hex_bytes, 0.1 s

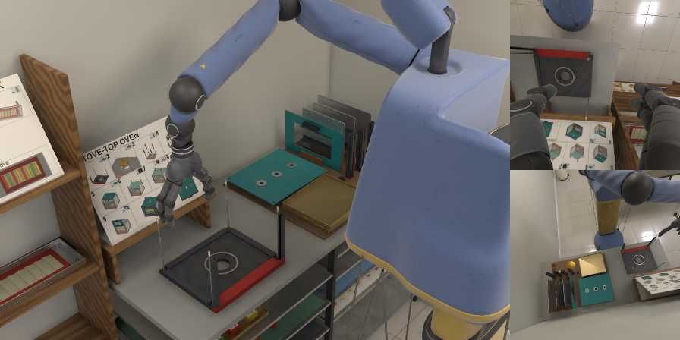R -213 1059 1479, 0 100 0, -69 0 -72, 134, tips 0 -79 177, 15 77 178, -15 77 178. Base. Camera 1440, -1 54 84, 100 2 0

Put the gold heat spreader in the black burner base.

80D6868568008008003A080080F8098007E18098007E1809800800800
